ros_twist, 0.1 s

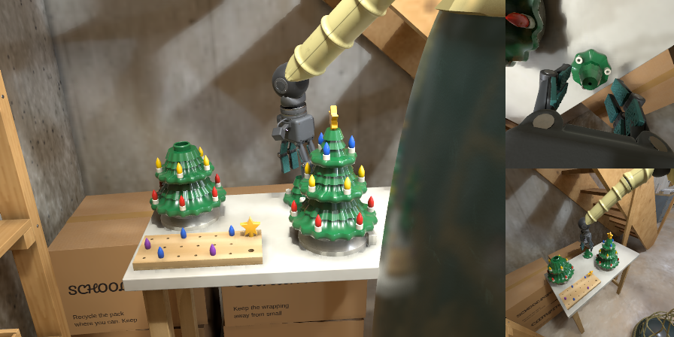R 876 -247 94, 2 -11 -99, 99 17 1, 70. Base. Camera -21 276 504, 85 -37 -36, -42 -91 -6

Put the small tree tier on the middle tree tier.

twist: {linear: {x: 0.005, y: -0.012, z: -0.067}, angular: {x: 0.00, y: 0.00, z: 0.00}}
gripper: {position: 0.058}
cmd_vel: {linear: {x: 0.000, y: 0.000}, angular: {z: 0.00}}
